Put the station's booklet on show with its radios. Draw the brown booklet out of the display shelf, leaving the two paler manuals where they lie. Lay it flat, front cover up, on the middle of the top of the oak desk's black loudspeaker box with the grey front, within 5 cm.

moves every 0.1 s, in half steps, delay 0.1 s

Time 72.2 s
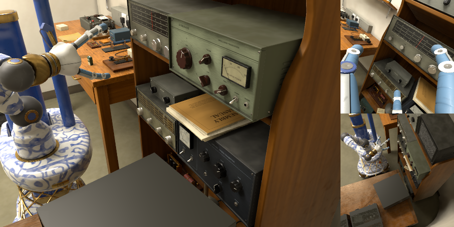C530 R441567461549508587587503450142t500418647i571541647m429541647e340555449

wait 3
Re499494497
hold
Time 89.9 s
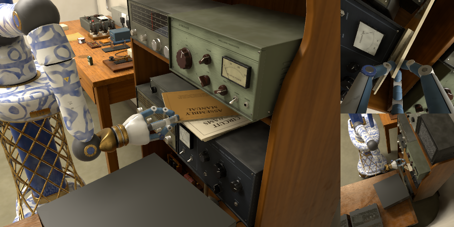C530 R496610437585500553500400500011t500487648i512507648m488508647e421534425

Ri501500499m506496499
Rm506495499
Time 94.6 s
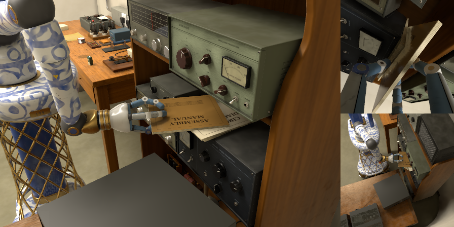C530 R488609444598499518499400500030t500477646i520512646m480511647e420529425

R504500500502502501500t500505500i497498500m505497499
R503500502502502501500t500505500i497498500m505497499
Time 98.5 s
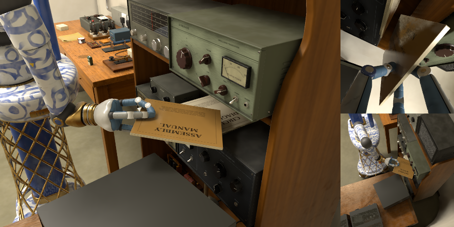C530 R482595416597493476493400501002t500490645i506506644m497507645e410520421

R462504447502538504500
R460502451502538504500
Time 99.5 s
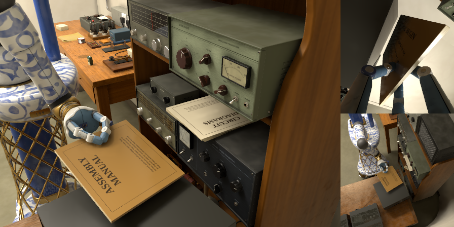C530 R454597391560500420500400499002t500490645i506506644m497507645e403520417

R475520487500516500500
R490526489499508497500
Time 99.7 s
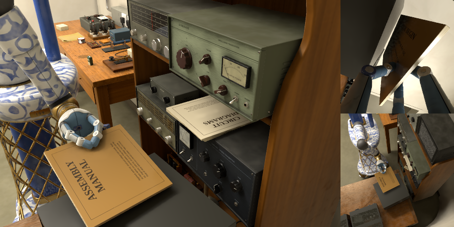C530 R450598389553501415500400499002t500490645i506506644m497507645e402521416

R500530493
R503532495
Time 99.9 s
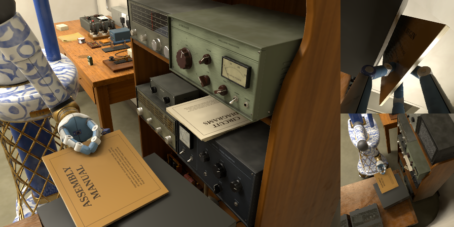C530 R449601388552500414499400499001t500490645i506506644m497507645e403525414

R503532495
R504532493
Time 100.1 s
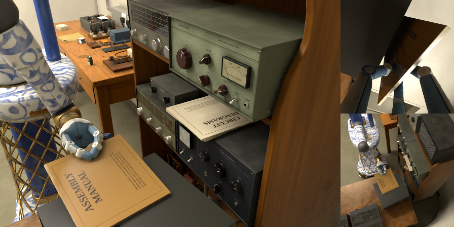C530 R450605387552500414499400499001t500490645i506506644m497506645e404528414

R503528495
R502524497
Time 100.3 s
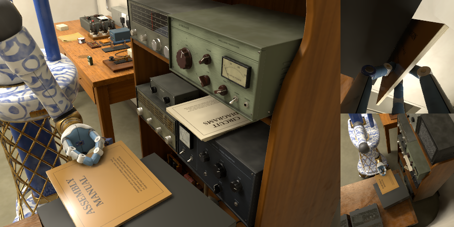C530 R450608386552500414499400500001t500490645i506506644m497506645e405532413

R501518498m532478466
R501512498
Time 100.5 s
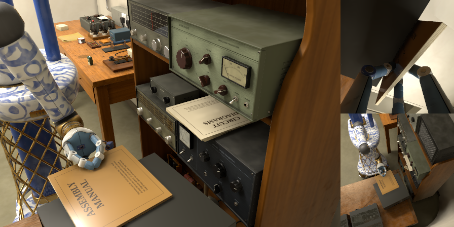C530 R450611386552500414498400500001t500489645i506506643m497506645e406535413

hold
hold
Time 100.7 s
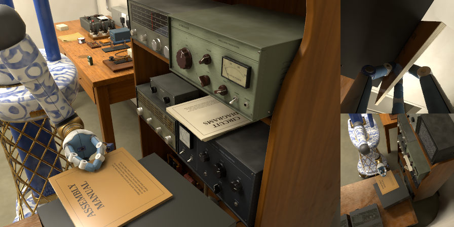C530 R450611386552499414498400500001t500490645i506506643m497506645e406536413

R501502498501502503500t500516491i483489488m518487486
R500502500501502506500t500499500i499500500m501500500
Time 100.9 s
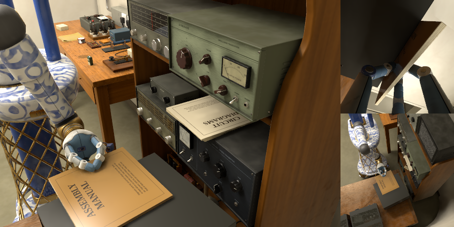C530 R450611386552499414498400500001t500490645i506506643m497506645e406536413

R500502500502500504500i501500500m499500500
R501502498503500502500t500499500i501500500m499500500
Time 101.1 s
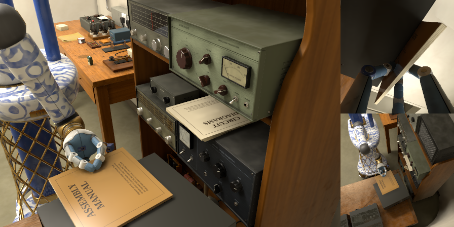C530 R451611386551500414500400500004t500488646i507507644m495507646e406536413

R501500498505500503500t500498499i501500499m499500499
R499498502508500505500t500497500i502500500m499500499
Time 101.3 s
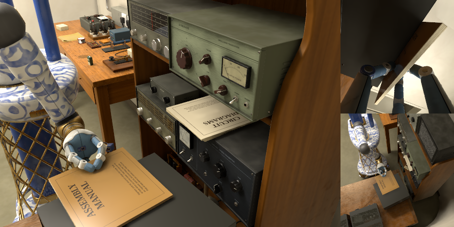C530 R451612386551502414501400499007t500488646i508509644m494509646e406535413

R492500509510498506500t500491500i510503500m488504499
R484498518513494509500t500486501i518506501m480507499
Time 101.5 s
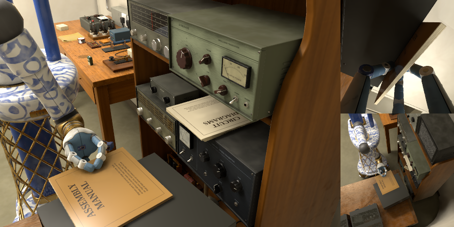C530 R450611386551505414503400495010t500485646i509509644m493509646e405533413

R472496532520492513500t500482501i526510501m473510499
R462496544527490517500t500481501i523511501m476510500
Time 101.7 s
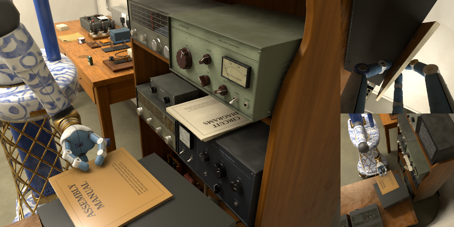C530 R448612389553512416507401490030t500476646i519512645m481513645e404530413

R460498548529488518500t500481500i517510501m483508501
R462502544530490519500t500482500i513508501m487507501
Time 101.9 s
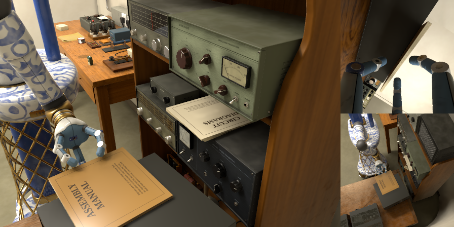C530 R444612394555524420514403481060t500464647i534519646m467519645e401523414

R470516535532492521500t500482500i513508501m487508501
R482528524530496519500t500482500i515509501m486509501
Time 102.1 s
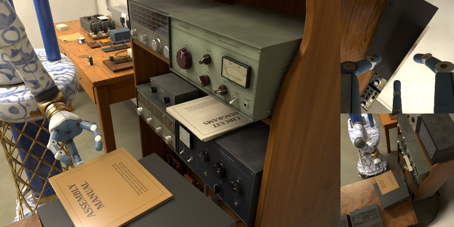C530 R440613398555537425522407471078t500453647i541524647m459523646e397516416

R490530512522498517500t500482500i516509500m485509500
R496524507516498512500t500481500i516509500m484509500
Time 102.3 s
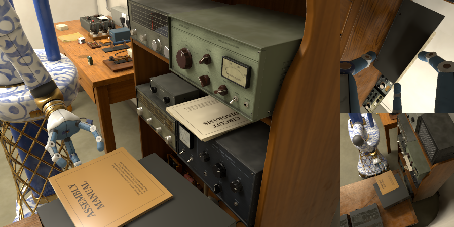C530 R439617400553548430529412462100t500441647i550529647m451529647e395511418

R498512503510500506500t500484500i516509499m484509500
Rt500486500i513508500m485508500e491496499
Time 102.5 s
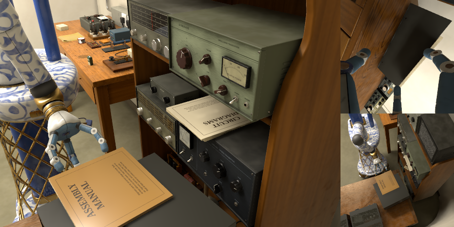C530 R438619401552553433532415458123t500429647i560535647m441534647e394509418

R500500500i508505499
hold
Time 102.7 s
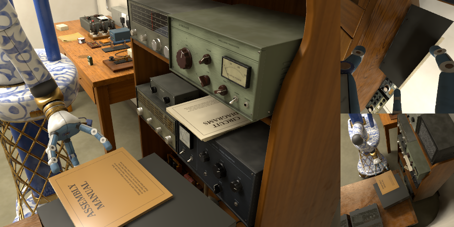C530 R438619401551554433532416457142t500420647i570540647m431540647e394509418

hold
R506500494
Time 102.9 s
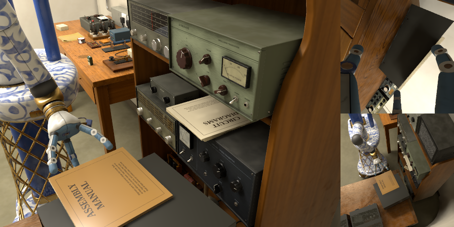C530 R438619401551554433532416457142t500418647i571541647m429541647e393509418

R510500488498498499500
R518498479
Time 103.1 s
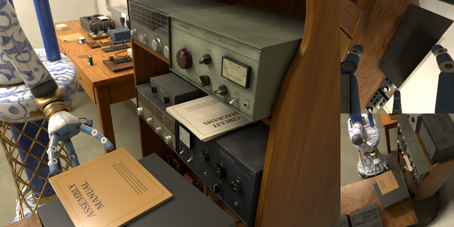C530 R439619400551554433532416457142t500418647i571541646m429541647e393509418

R525498473
R529498466
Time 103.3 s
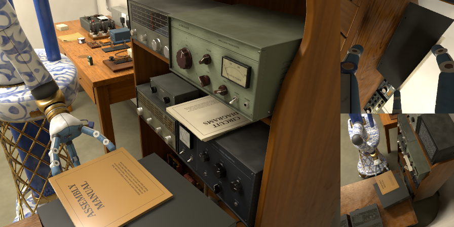C530 R441619398552553433532415458142t500418647i571541646m428541647e393509418

R532498461
R533496459
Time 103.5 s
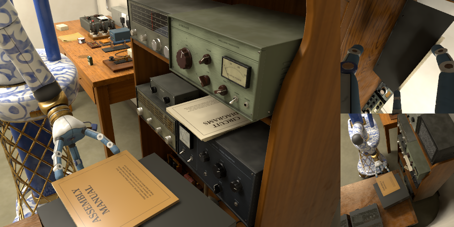C530 R444619394552553433533415458142t500418647i571541646m428541647e394508419

R535496461
R534498462
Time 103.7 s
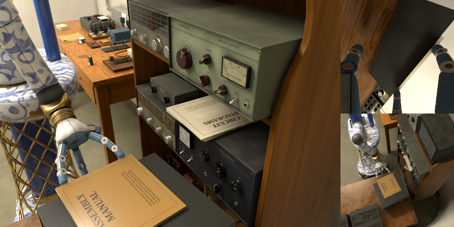C530 R448619390552553433533415458142t500418647i571541646m428541647e394508419

R532498461
R529498466
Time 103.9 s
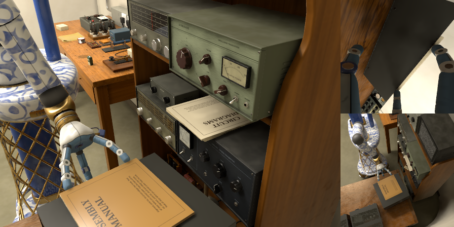C530 R451619386552553433533415458142t500418647i571541646m428541647e395508419

R525500473
R516500482
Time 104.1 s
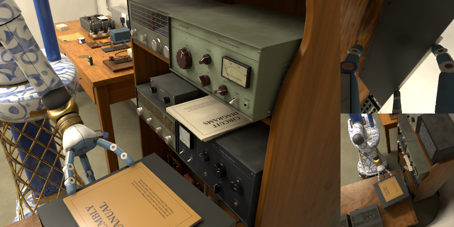C530 R454619382552553433533415458142t500418647i571541646m428541647e395508419

R508500488
R503500495
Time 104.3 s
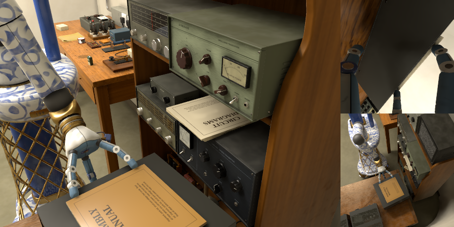C530 R456619381552553433533415458142t500418647i571541646m428541647e396509419

hold
Rm501500499
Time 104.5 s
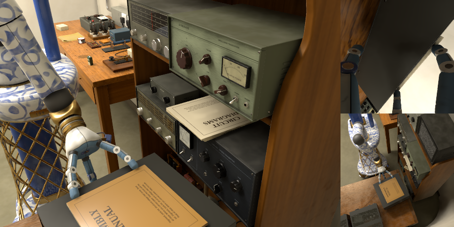C530 R456619380552553433533415458142t500418647i571541646m428541647e396509419

hold
Rm501500500
R495494504
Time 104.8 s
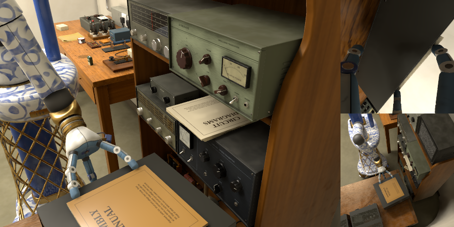C530 R456619380552553433533415458142t500418647i571541646m430541646e396509419

R491488511
R485474519503500502500
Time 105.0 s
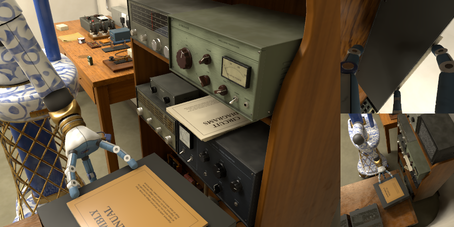C530 R456618381552553433533415458142t500418647i571541646m429541646e396508420

R480458528507500504500
R474442533510500506500m499500500
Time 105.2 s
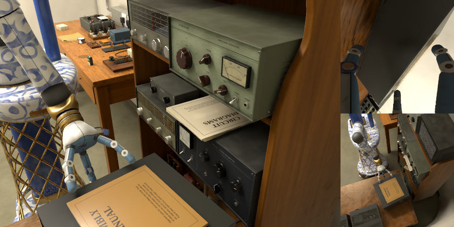C530 R454615383551555434534416457142t500418647i571541646m430541647e395505421

R471430538514500511500
R472426539516500512500
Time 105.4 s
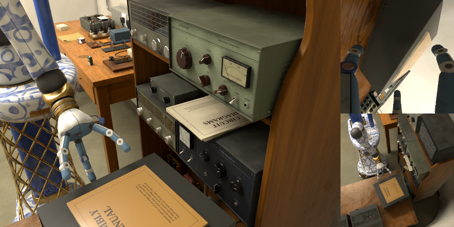C530 R451608387550559436536419453142t500418647i571541646m429541647e392498426

R475426536516500512500
R481444526513500509500
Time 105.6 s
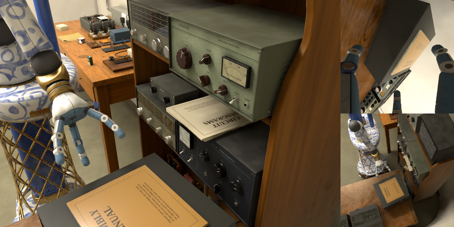C530 R448601391547565440540424449142t500418647i571541646m428541647e388488436

R488464519508500505500
R495482508
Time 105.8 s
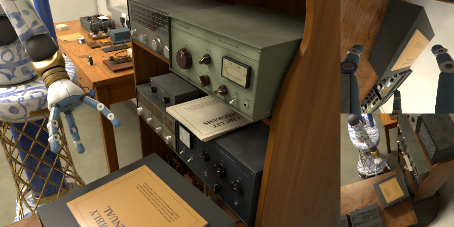C530 R446595394545568442542427446142t500418647i571541646m428541647e384481445

hold
hold
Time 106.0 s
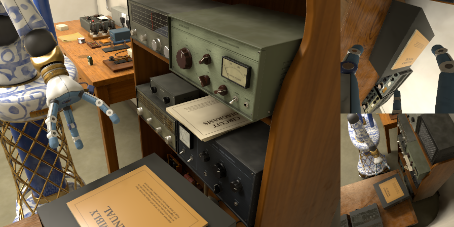C530 R445594394544569443542428445142t500418647i571541646m428541647e383479448

hold
hold
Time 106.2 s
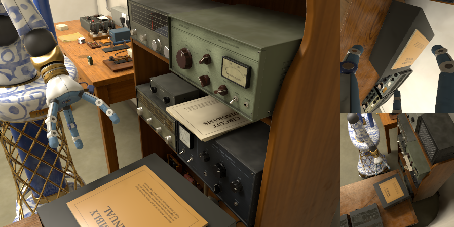C530 R445594394544569443542428445142t500418647i571541646m428541647e383479448

hold
hold
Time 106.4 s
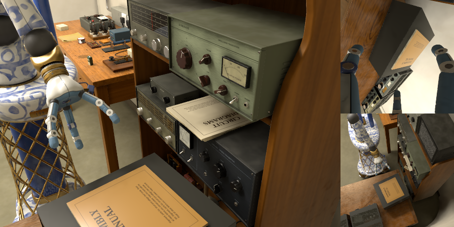C530 R445594394544569443542428445142t500418647i571541646m428541647e383479448

hold
hold
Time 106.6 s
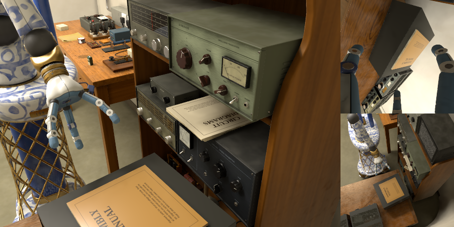C530 R445594394544569443542428445142t500418647i571541646m428541647e383479448

hold
